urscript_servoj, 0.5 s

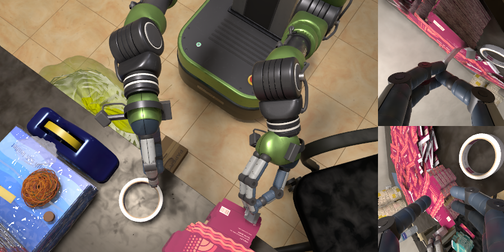R joints -26 36 79 36 -32 148, 756 180 155, 53 52 -67, -48 -47 -74, 26, tips 0 -22 146, 12 21 146, -12 21 146. L joints 6 13 112 -36 -81 -39, 689 363 127, 94 17 -30, -32 78 -54, 0, tips 0 1 144, 12 -3 146, -12 -4 146. Torso joints 433. Camera 842 321 836, -27 -20 -94, -60 80 1
servoj([-0.4511, 0.6291, 1.3761, 0.6299, -0.5589, 2.5753]) # right
rq_move(201) # right
set_thumb([0.000, -0.022, 0.146]) # right
set_index([0.012, 0.021, 0.146]) # right
set_middle([-0.012, 0.021, 0.146]) # right
servoj([0.1108, 0.2221, 1.9600, -0.6206, -1.4207, -0.6776]) # left
rq_move(255) # left
set_thumb([0.000, 0.001, 0.144]) # left
set_index([0.012, -0.003, 0.146]) # left
set_middle([-0.012, -0.004, 0.146]) # left
set_torso([0.433])

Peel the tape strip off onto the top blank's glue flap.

set_index([0.012, 0.020, 0.147]) # right
set_middle([-0.012, 0.022, 0.147]) # right
servoj([-0.0180, 0.1880, 1.8681, -0.9177, -1.3328, -0.6243]) # left
set_thumb([0.000, -0.008, 0.139]) # left
set_index([0.012, 0.005, 0.142]) # left
set_middle([-0.012, 0.004, 0.142]) # left
